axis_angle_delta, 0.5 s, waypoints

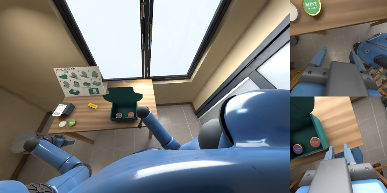R 411 -117 138, 32 -14 -94, -41 -91 0, 32. L 415 491 69, 22 -14 -97, -56 -83 0, 76. Base. Camera 98 -23 862, 55 -17 -82, -30 -95 0

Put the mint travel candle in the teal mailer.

right position: 0.0 0.1 0.0; rotation: -0.98 0.20 -0.09 0.1
left position: 0.0 0.0 -0.1; rotation: -0.88 0.45 -0.13 0.1
base: 0.0 11.2 -11.6
